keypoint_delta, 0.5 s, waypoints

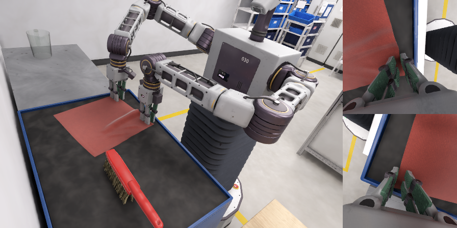R -163 533 828, -2 100 -1, -68 -2 -74, 19. L -14 533 691, -1 100 -1, 67 1 74, 15. Camera 1512, 9 58 81, 99 -16 0

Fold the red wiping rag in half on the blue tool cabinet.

R493504493495500493513501512 L495503493493499495505500508
